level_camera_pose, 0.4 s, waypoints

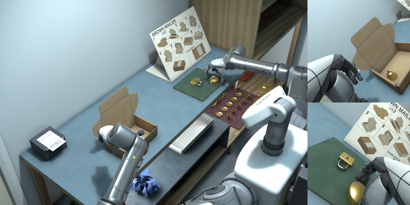R 311 1260 1704, -1 100 1, -78 -2 63, 74, tips 11 6 134, 26 96 135, 7 96 135, -11 44 71. L -197 1117 1065, -9 99 14, 54 17 -82, 40, tips 14 -22 134, 26 -79 135, 7 -79 135, -11 -43 71. Base. Camera 1289, -1 64 77, 100 2 0
R578815676499600501422498563074t500500500i500500500m500500500r500500500 L451779516491599514554517418040t500500500i500500500m500500500r500500500 B500500500

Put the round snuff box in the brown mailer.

R578815676499600501422499563066t501504500i500495500m500495500r500500499 Lt500499500r500499500
